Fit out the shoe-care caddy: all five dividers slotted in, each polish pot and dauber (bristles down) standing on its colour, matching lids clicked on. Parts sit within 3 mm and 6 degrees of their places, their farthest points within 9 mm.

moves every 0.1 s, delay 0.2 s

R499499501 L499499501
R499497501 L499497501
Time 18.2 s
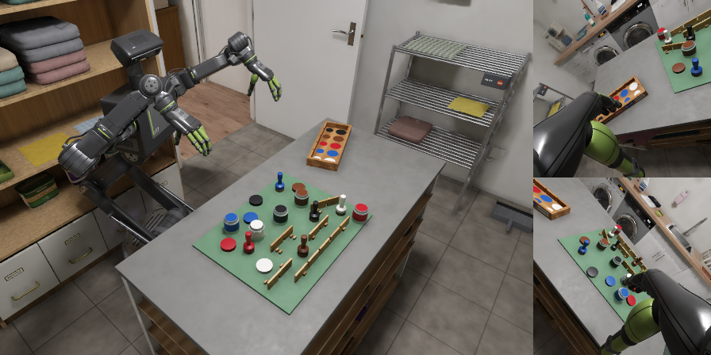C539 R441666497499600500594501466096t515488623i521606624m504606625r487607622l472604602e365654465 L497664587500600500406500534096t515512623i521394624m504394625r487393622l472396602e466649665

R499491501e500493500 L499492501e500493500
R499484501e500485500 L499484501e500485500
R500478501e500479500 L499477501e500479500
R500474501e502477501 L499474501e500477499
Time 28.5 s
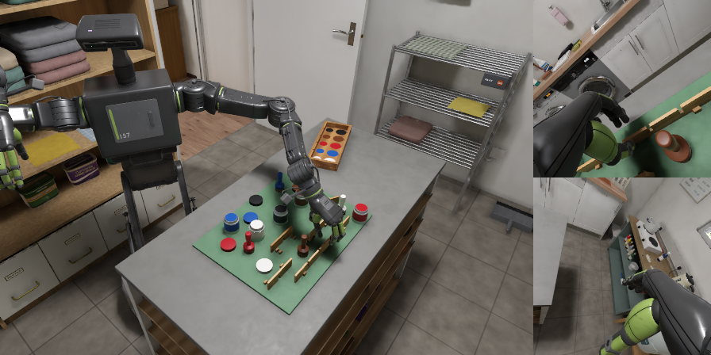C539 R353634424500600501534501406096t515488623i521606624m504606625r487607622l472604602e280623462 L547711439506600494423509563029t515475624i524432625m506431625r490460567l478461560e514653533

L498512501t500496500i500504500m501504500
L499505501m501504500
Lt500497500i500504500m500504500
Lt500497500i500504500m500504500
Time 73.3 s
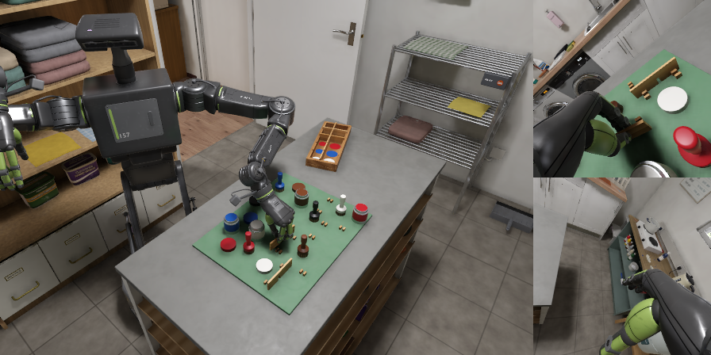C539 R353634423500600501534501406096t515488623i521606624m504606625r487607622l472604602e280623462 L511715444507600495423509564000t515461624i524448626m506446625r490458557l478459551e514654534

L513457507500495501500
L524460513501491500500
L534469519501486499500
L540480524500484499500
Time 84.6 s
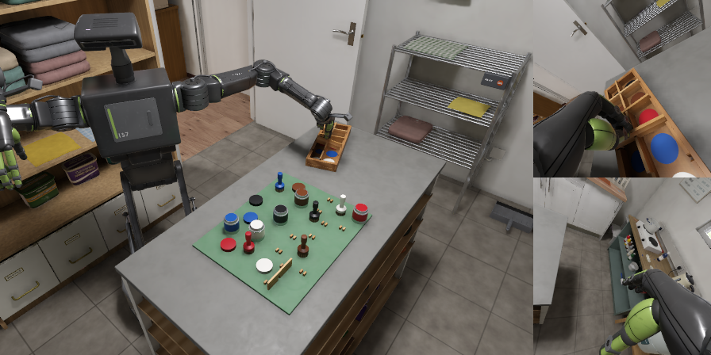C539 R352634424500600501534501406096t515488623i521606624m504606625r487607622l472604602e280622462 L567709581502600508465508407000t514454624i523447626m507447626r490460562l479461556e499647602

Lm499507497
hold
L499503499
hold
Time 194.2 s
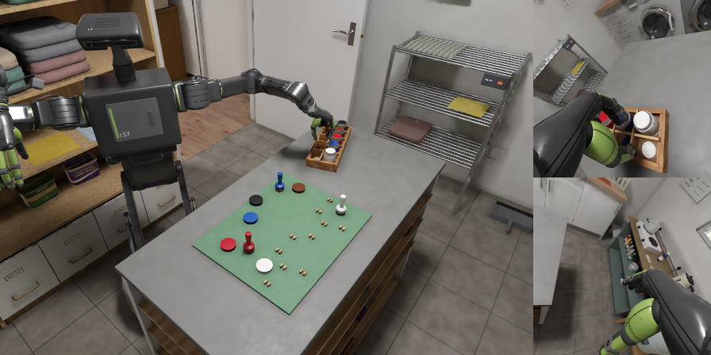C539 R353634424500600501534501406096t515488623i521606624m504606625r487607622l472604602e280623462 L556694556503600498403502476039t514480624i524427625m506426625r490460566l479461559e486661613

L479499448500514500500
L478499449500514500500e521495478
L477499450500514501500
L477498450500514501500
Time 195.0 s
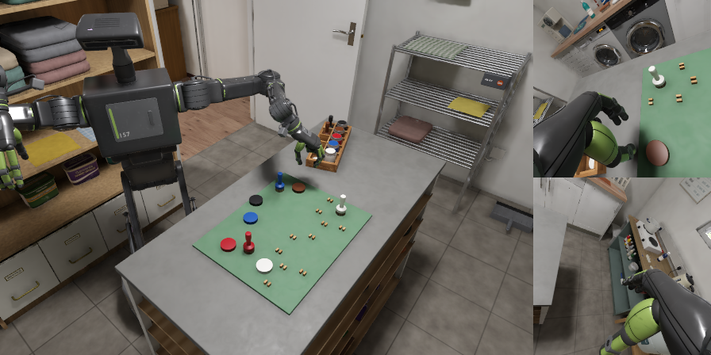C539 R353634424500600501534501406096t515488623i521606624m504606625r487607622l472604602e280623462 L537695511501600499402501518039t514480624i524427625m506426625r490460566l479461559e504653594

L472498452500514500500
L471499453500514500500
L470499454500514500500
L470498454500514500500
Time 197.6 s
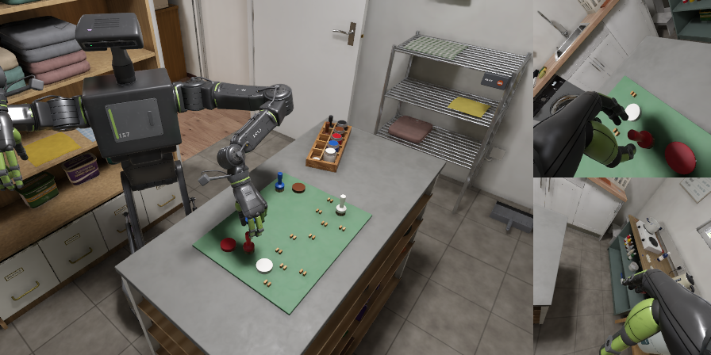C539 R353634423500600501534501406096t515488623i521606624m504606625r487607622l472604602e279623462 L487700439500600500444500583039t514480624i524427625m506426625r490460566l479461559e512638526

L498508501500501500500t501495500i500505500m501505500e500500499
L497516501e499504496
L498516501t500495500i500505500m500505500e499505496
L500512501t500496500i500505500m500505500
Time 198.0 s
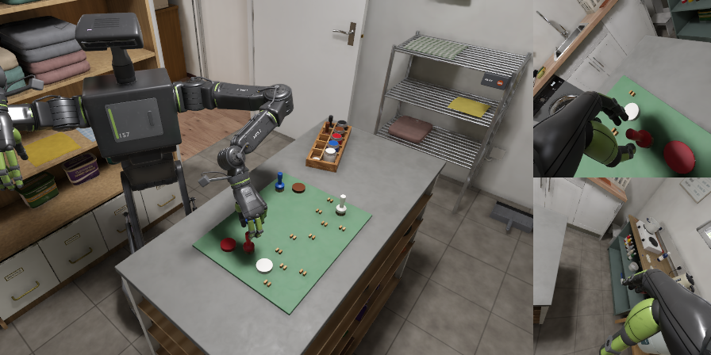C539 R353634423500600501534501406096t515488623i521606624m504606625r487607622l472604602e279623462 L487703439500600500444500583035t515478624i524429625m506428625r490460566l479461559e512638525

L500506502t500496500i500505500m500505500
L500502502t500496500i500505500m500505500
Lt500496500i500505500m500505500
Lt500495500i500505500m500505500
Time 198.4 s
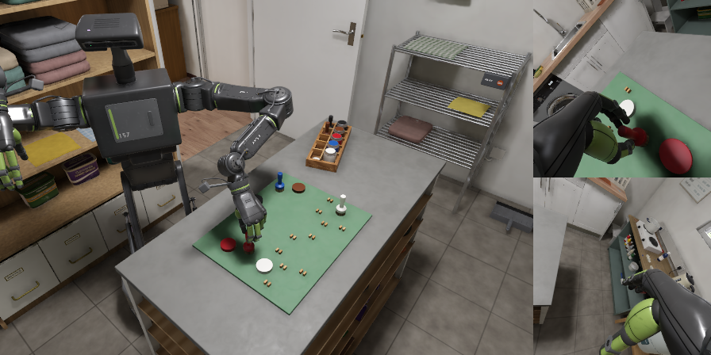C539 R353634423500600501534501406096t515488623i521606624m504606625r487607622l472604602e280623462 L486707439500600500444500583023t515473624i524435625m507435625r490460566l479461559e511640524

Li500505500m500505500
Lt500495500i500506500m500505500
Lt500498500i500506500m500506500
Lt500497499i499502499m500502499
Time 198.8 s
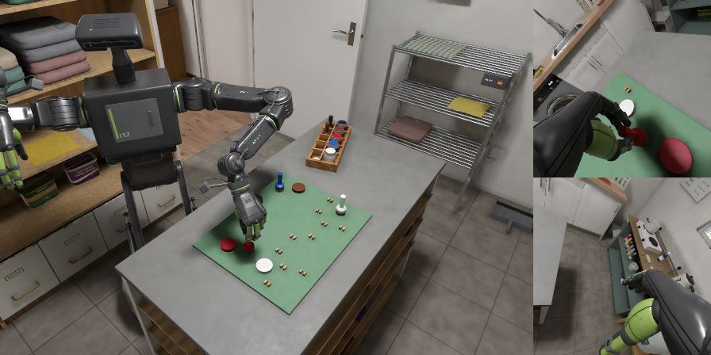C539 R353634423500600501534501406096t515488623i521606624m504606625r487607622l472604602e280623462 L487707439500600500444500583014t515469625i524441626m506440626r490460566l479461559e512640524

L500498501t501492498i499502499m500503498r500500499l500500499
L500490501t501486496i498503498m499504497r500500497l501500497
L500480501t501485496i499506498m499505497
L503469504499499500500i499507498m499507497r500500497l501499497
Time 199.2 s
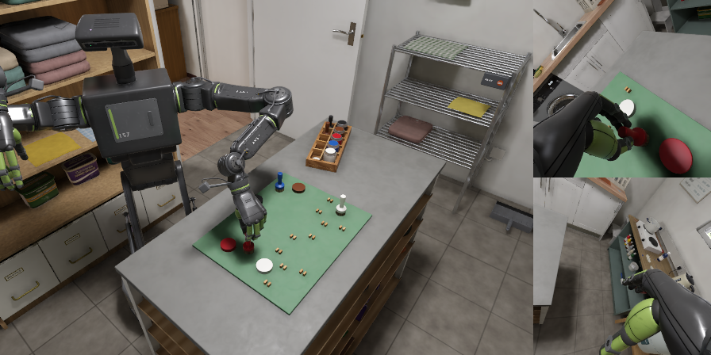C539 R353634423500600501534501406096t515488623i521606624m504606625r487607622l472604602e280623462 L487707439500600500444500583011t515468625i524442626m507442626r490460565l478461559e512640524

L507462510500497500500i499508497r500500497l501499497
L517464520500493500500
L526471529500490500500r500500497l500500498e507491531
L531482536500487500500r500499497l500500498
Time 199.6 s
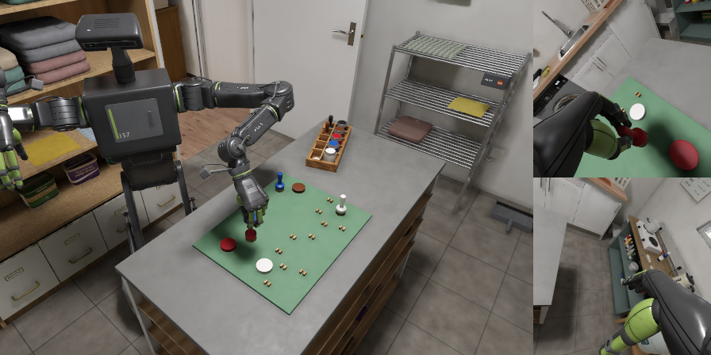C539 R353634423500600501534501406096t515488623i521606624m504606625r487607622l472604602e280623462 L489693441500600500441500581009t515467624i524443625m506442625r490460561l479460555e512636528

L533491540500486500500t501489497i498505499m500506498l500500498
L533497541500485500500t500490497r500499498l500499498
L532498542500485500500t500491497m501505498r500499498
L531499543501485500500t500490497i499506498m500506498
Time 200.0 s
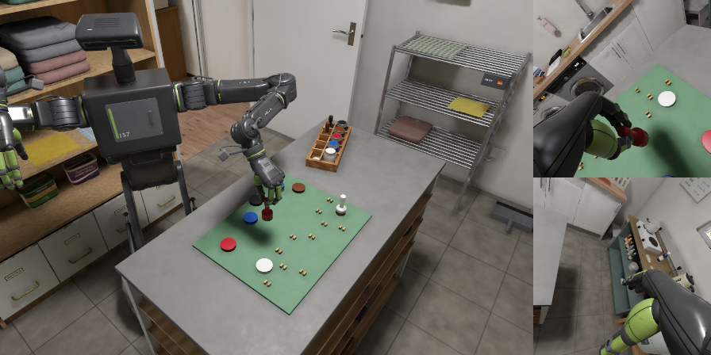C539 R353634424500600501534501406096t515488623i521606624m504606625r487607622l472604602e279623462 L503687457500600499427501568010t515467624i524443626m506442626r490459558l479460553e516636544

L530499543501486500500r499499499l500499499
L529499543500486500500r499499499
L529499544500485500500m500506497
L528499545501485500500
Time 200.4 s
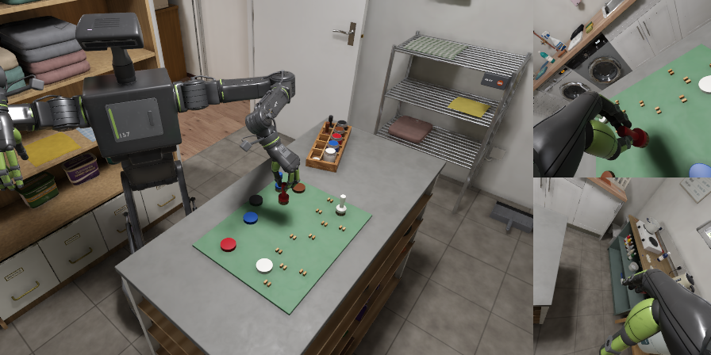C539 R353634423500600501534501406096t515488623i521606624m504606625r487607622l472604602e279623462 L517687475500600499414500550010t515467624i524443626m506442626r490458557l478459551e516641561

L526499545501486500500t501488497r500499499
L525499545500486499500e487515533
L525499546500485499500e486518533
L523499547500485500500
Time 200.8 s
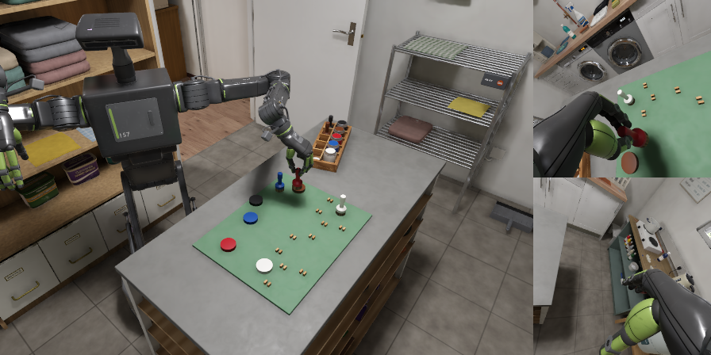C539 R353634423500600501534501406096t515488623i521606624m504606625r487607622l472604602e280623462 L529687495500600500405500530010t515467625i524443626m506442626r490458556l478458551e512647578

L522499547501485500500
L522500547501486500500
L521499547500486500500
L520499548500485500500e482514523
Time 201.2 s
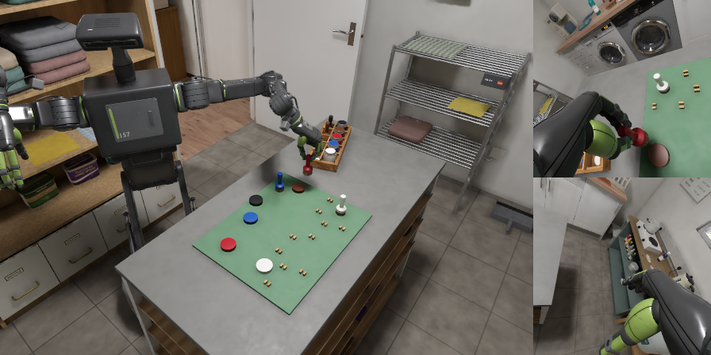C539 R353634424500600501534501406096t515488623i521606624m504606625r487607622l472604602e280623462 L540687515500600500400500508010t515467625i524443626m506442626r490457556l478458551e506654591

L519499549501485500500e483513519
L518499549501485500500e483510518
L517499549500485500500e483508517
L516499549501486499500e484507515
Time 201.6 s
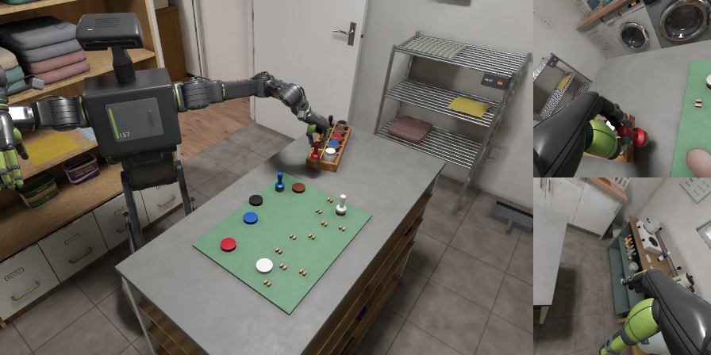C539 R353634424500600501534501406096t515488623i521606624m504606625r487607622l472604602e280623462 L549687536500600499401500485010t515467625i524443626m506442626r490457556l478458551e498659601

L515499549501486499500e485506513
L514499550500485500500e486505512
L514499550500485500500e487503511
L513500550501485500500e488502510
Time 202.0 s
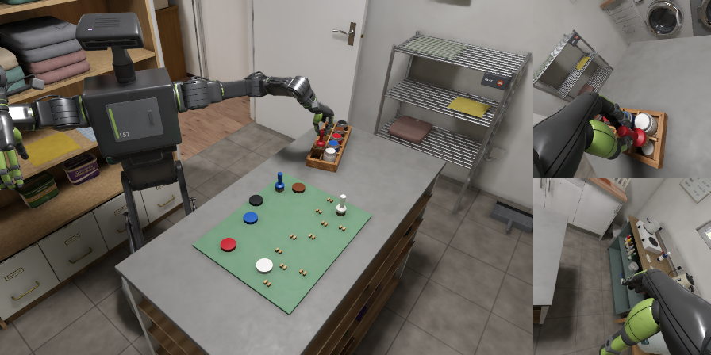C539 R353634424500600501534501406096t515488623i521606624m504606625r487607622l472604602e280623462 L557687558500600499407500464010t515467625i524443626m506442626r490457556l478458551e491663608

L511501549501486499500e489502508
L509506544500487499500
L507510538500489500500
L504514525501493500500
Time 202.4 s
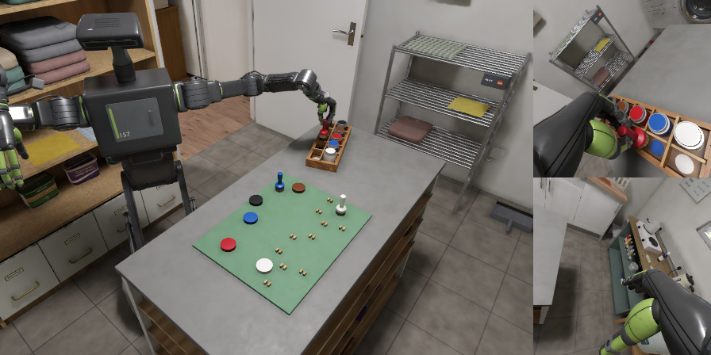C539 R353634424500600501534501406096t515488623i521606624m504606625r487607622l472604602e280623462 L563688580500600499417500445010t515467625i524443626m506442626r490457556l478458551e486664612

L502516511501496499500t500489496i498506497
L500512502
L499506499
L499502499
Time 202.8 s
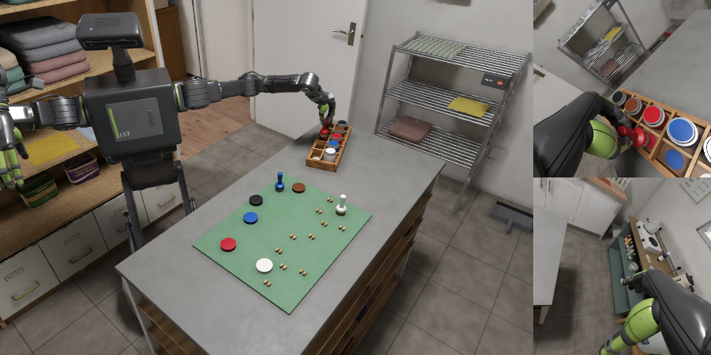C539 R353634424500600501534501406096t515488623i521606624m504606625r487607622l472604602e280623462 L565695589500600499422500437010t515467624i524443625m506442626r490457556l478458551e482665615

hold
hold
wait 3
L499498497
hold
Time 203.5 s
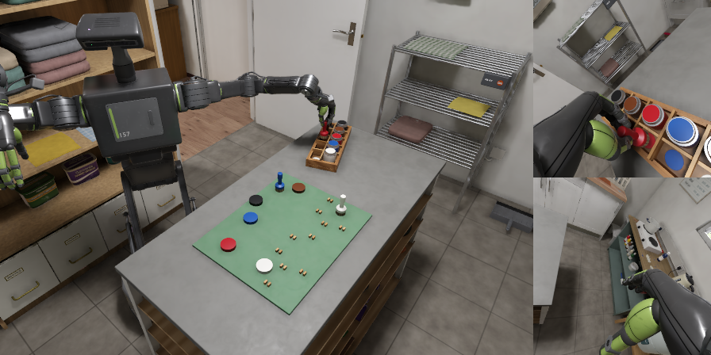C539 R353634424500600501534501406096t515488623i521606624m504606625r487607622l472604602e280623462 L565696589501600500422500437010t515467624i523443625m506442625r490457556l478458551e482666615

hold
hold
L500501500501500502500
L501504501502500503500
L501511501
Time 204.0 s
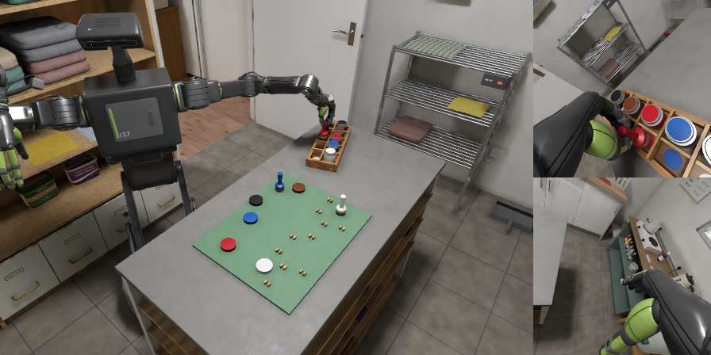C539 R353634424500600501534501406096t515488623i521606624m504606625r487607622l472604602e280623462 L565696589501600500422500437010t515467624i523443625m506442625r490457556l478458551e482666615

L500517499501501500500
L499517499
L499514500
L499510500e498507499
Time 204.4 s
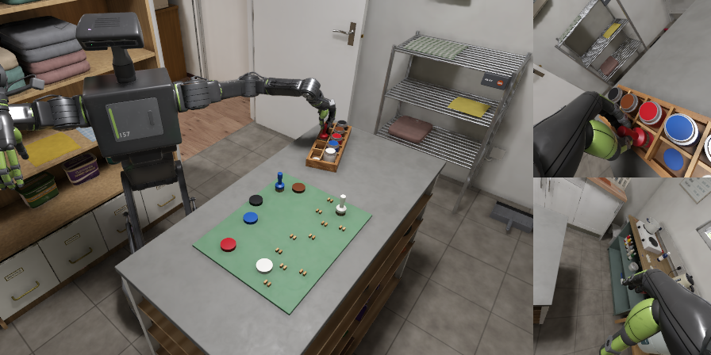C539 R353634424500600501534501406096t515488623i521606624m504606625r487607622l472604602e280623462 L565701589498600502422499437010t515467624i523443625m506442625r490457556l478458551e482666614

L499508499
hold
Lt500487497i499505499
Lt500486496i499506499m500507497
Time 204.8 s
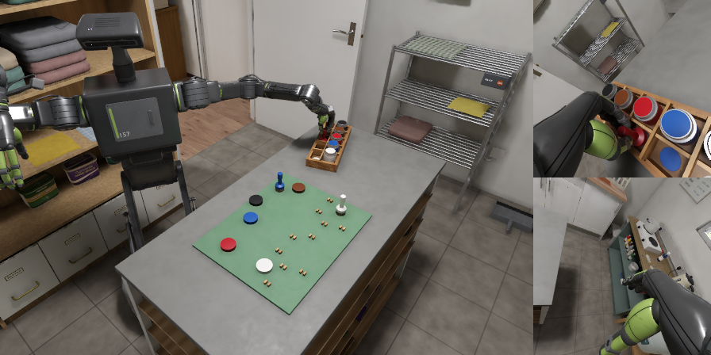C539 R353634424500600501534501406096t515488623i521606624m504606625r487607622l472604602e280623462 L565706589498600502422500438010t515467624i523443625m506442625r490457556l478458551e482668614

hold
Lt500487496i499506498
L499498499
L499495499
L500495499
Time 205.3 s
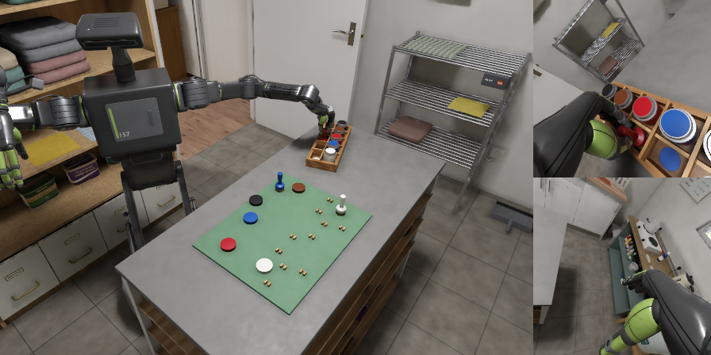C539 R353634424500600501534501406096t515488623i521606624m504606625r487607622l472604602e280623462 L565706589498600502422500437009t514467624i524444626m506442625r490457556l478458551e481668614

L500497499
L500501500
L500504500
L499503499
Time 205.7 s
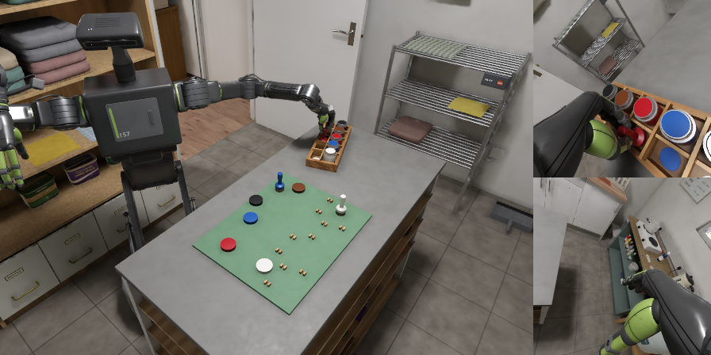C539 R353634424500600501534501406096t515488623i521606624m504606625r487607622l472604602e280623462 L565706589498600502422500438009t514467624i524444625m506442625r490457556l478458551e482668614

L499501499
hold
hold
L499500499t501490497i499504498m500505498
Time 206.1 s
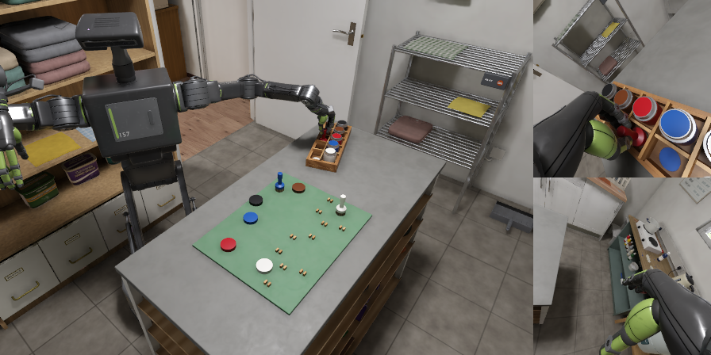C539 R353634424500600501534501406096t515488623i521606624m504606625r487607622l472604602e280623462 L565706589498600502422500438009t514467624i524444625m506442625r490457556l478458551e482668614

L499499500t500497499i500501499m500502499
L499499500t500501500i500499500m500499500
Lt500503500i500497500m500497500
L499498499t500505500i500495500m500495500
L499496499t500515500i500484500m500484500r500502504l500500503
L499490499t501511500m500487500r500501503l500501503
L499484498t501507500r500502507l501502506
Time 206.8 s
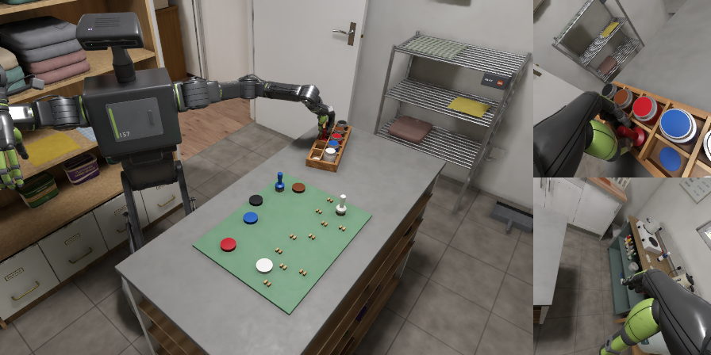C539 R353634424500600501534501406096t515488623i521606624m504606625r487607622l472604602e280623462 L565706589498600502422500438016t514470624i524440625m506439625r490457556l478458551e481668614

L498474493500503500500i499497500m500498500r500501504l500501504
L495467485500508500500t500499500l500500503
L488472471500515500500r500500502l500500502
L483482460500522500500r500500502e499503500
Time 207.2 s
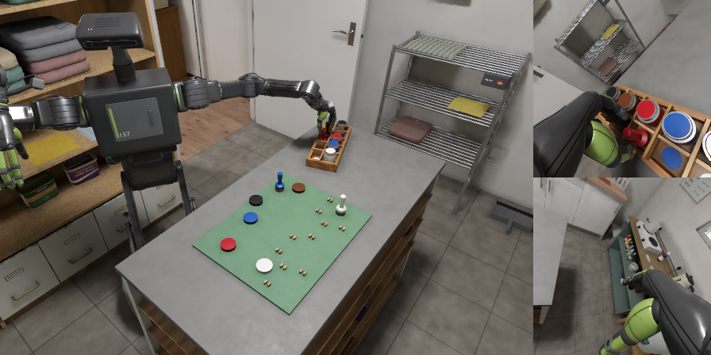C539 R353634424500600501534501406096t515488623i521606624m504606625r487607622l472604602e280623462 L565700588498600502421500439040t515481625i524426625m506426625r490460562l478460556e482666614

L480490455499525500500r500500502e498505500
L479495453499526500500r500500502l501500501e498503501
L477498454499526500500r500500502e498502501
L476500455499526500500e499502500
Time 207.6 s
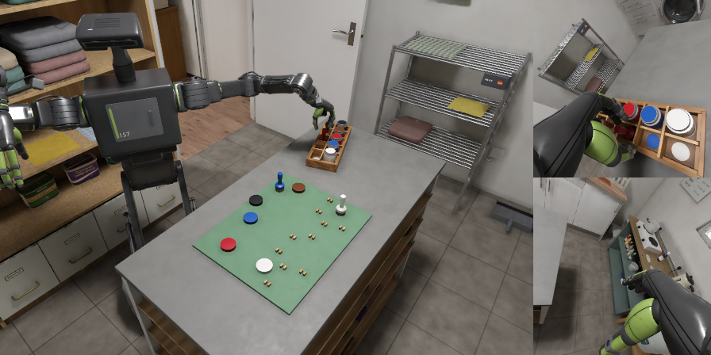C539 R353634424500600501534501406096t515488623i521606624m504606625r487607622l472604602e280623462 L558691573499600502406500465039t515480625i523426625m506426626r490460564l478460558e482665614

L474500456499526500500l500501501e500502499
L473499456499526500500e502501498
L472499457499526500500e503502497
L470500459499526501500e504501497
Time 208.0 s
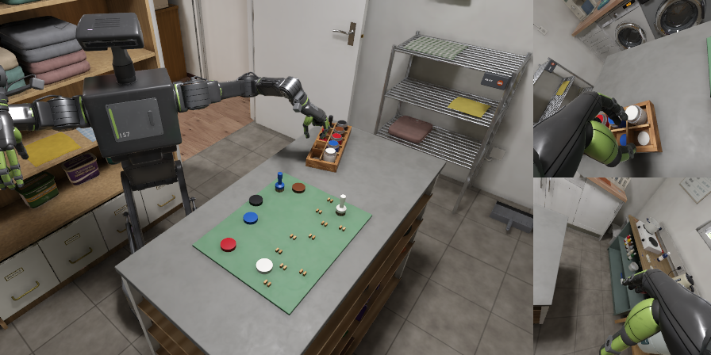C539 R353634424500600501534501406096t515488623i521606624m504606625r487607622l472604602e280623462 L548691553500600502400500504039t515480625i523426625m506426626r490460566l479460559e482666614

L469501460499526501500e505500497
L468502460499526500500e507500495
L466503461499526500500e508499494
L466504464499526501500e509498494
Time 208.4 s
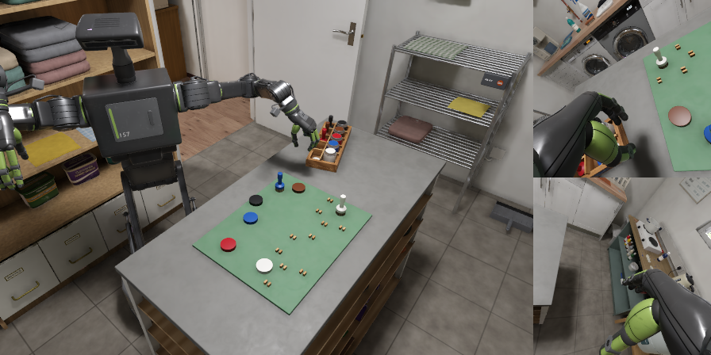C539 R353634424500600501534501406096t515488623i521606624m504606625r487607622l472604602e280623462 L535691535500600501409500542039t515480625i523426625m506426626r490460566l479461560e484666613

L468507468499524501500e508498495
L472511473499520500500e507499494
L479512480499514500500
L486513488500509500500
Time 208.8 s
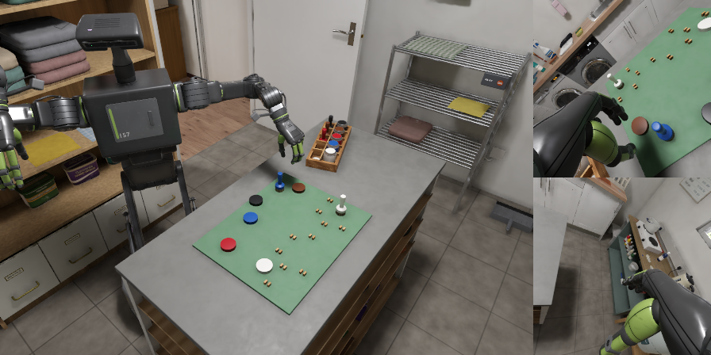C539 R353634424500600501534501406096t515488623i521606624m504606625r487607622l472604602e280623462 L520694520500600500432500573039t515480625i523426625m506426626r490460566l479461560e488665610

L493510494500505500500
L498505498
L500502500
hold
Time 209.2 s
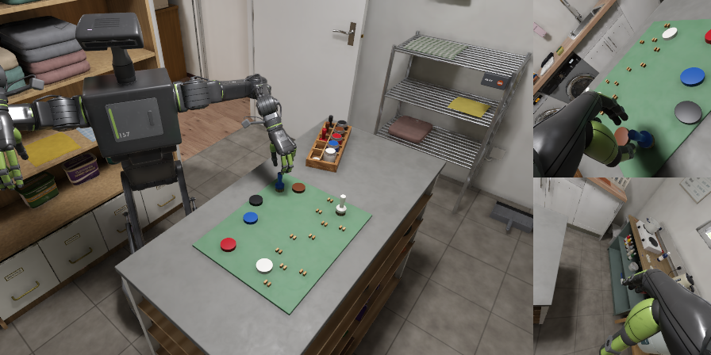C539 R353634424500600501534501406096t515488623i521606624m504606625r487607622l472604602e280623462 L513699513501600500444500583039t515480625i523426625m506426626r490460566l479461560e490664609

hold
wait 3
L500500501
hold
hold
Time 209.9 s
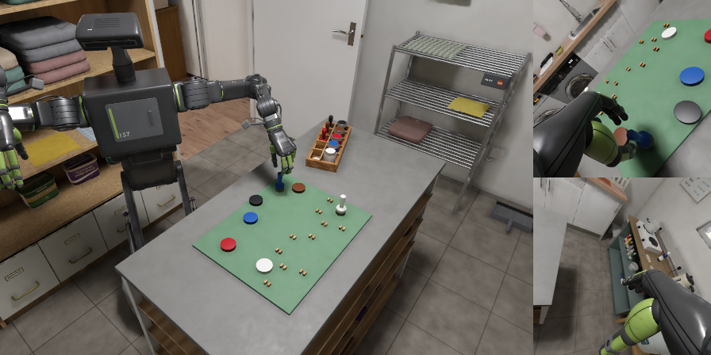C539 R353634424500600501534501406096t515488623i521606624m504606625r487607622l472604602e280623462 L513700513500600500444500583039t515480625i523426625m506426626r490460566l479461560e490664609

hold
L500508500t500495500i500505500m500505500
L500517500
L500518500t500495500i500505500m500506500
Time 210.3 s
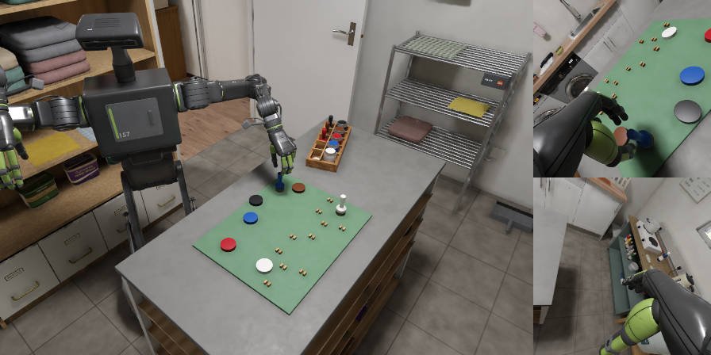C539 R353634424500600501534501406096t515488623i521606624m504606625r487607622l472604602e280623462 L514700514501600500444501583038t515480625i523427625m506426626r490460566l479461560e489664609

L500513500t500495500i500505500m500506500e498504500
L500506500t500496500i500505500m500506500
Lt500495500i500505500m500506500
Lt500495500i500505500m500506500
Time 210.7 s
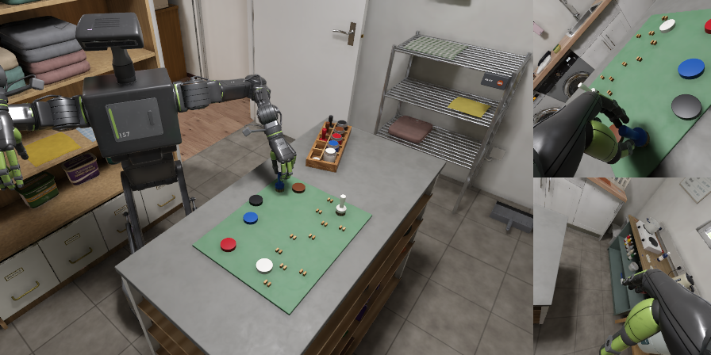C539 R353634424500600501534501406096t515488623i521606624m504606625r487607622l472604602e280623462 L514708514500600500444500583025t515473625i523433625m506434626r490460566l479461560e489665610

Lt500495500i500505500m500506500
Lt500495500i500505500m500506500
Lt500497500i500505500m500506500
Lt500497499i500502499m500502499
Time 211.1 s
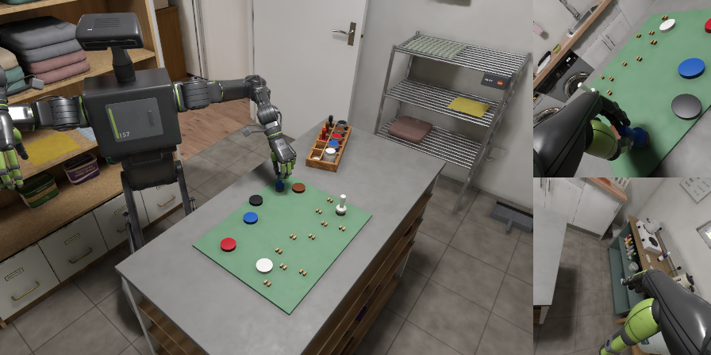C539 R353634424500600501534501406096t515488623i521606624m504606625r487607622l472604602e280623462 L514708514500600500444500583013t515468625i523439626m506441626r490460566l479461560e488665610

L499500500t500492497i500503498m500503497r500500499l500500499
L499499500t501486496i499504498m500504497r500500497l501500497
L500491500t501486495i499505498m500506497
L501481500t501487496i499506498r500500497l501499497
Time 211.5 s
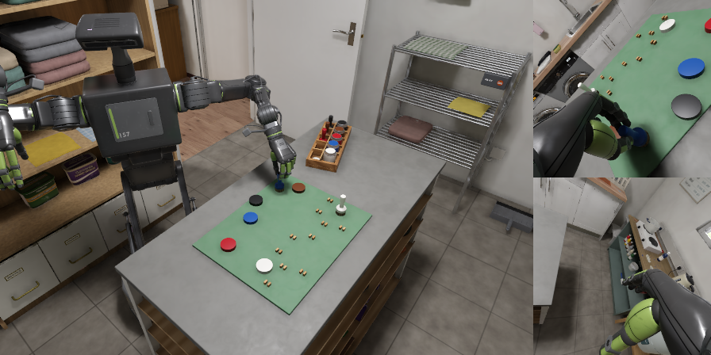C539 R353634424500600501534501406096t515488623i521606624m504606625r487607622l472604602e280623462 L514708514500600500444500583011t515467624i524441625m506442625r490460566l478461559e488665610

L505472503i499507498r500500497l501499497
L510467508500501500500e500500500
L520471517500503500500r500500497l500500498e495503503
L530478525500503500500r500500497l500500498e492504505
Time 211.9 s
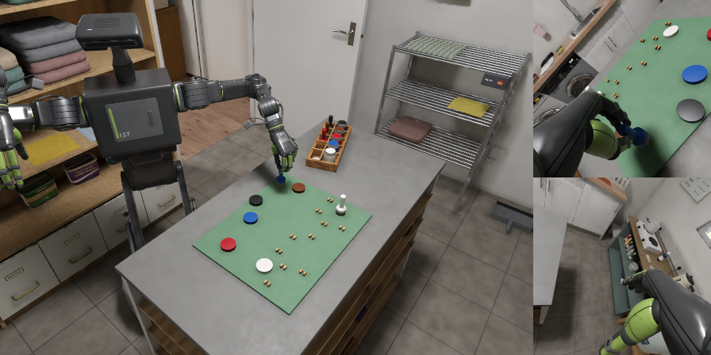C539 R353634424500600501534501406096t515488623i521606624m504606625r487607622l472604602e280623462 L515699515501600500444501583010t515466624i524440625m506442625r490460562l479460555e489664609

L534486531500504500500e491504505
L534493533500504500500r500499497l500499498e491505505
L534497535500504500500e491504506
L532499537501504500500e493504504
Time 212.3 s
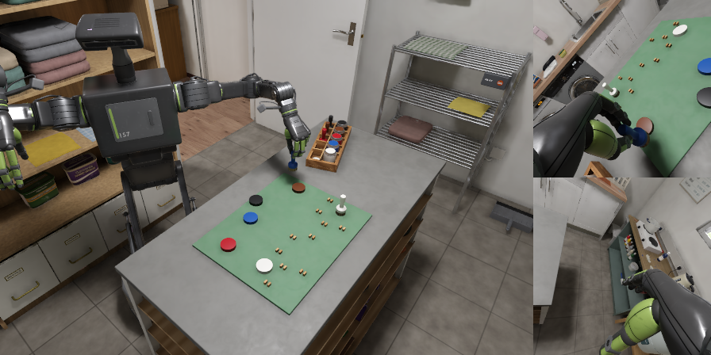C539 R353634424500600501534501406096t515488623i521606624m504606625r487607622l472604602e280623462 L528690526500600499449501586010t515466624i524440625m506442625r490460559l479460553e486666612

L530500539501504500500
L528499539500504499500r499499499l500499499
L526499540500504499500
L525499542500504499500
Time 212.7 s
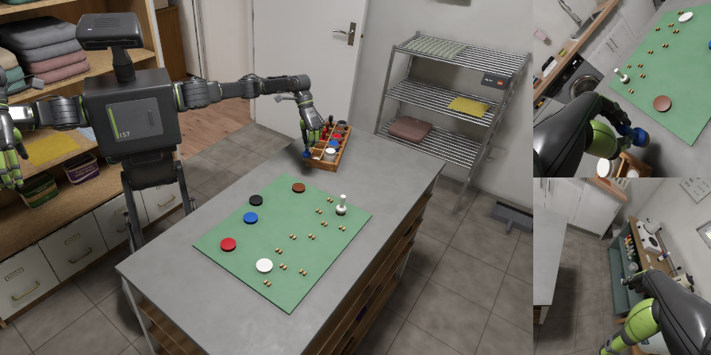C539 R353634424500600501534501406096t515488623i521606624m504606625r487607622l472604602e280623462 L543690542500600500454500589010t515466624i524440625m506442625r490459557l479459552e483667613

L522500543501504500500r500498499e502500499
L520500542501504500500e504501497
L517502539501504500500e504497498
L513504535501504499500e503496499
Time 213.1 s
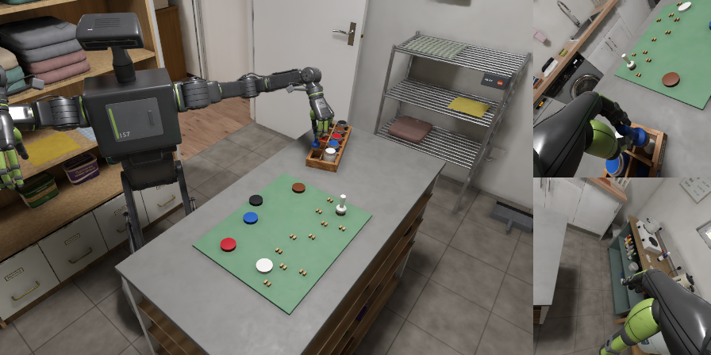C539 R353634424500600501534501406096t515488623i521606624m504606625r487607622l472604602e280623462 L553691561500600499460501591010t515466624i524440625m506442625r490458556l478458551e482667614

L509508525
L505510514500501500500
L501508506
L499505501
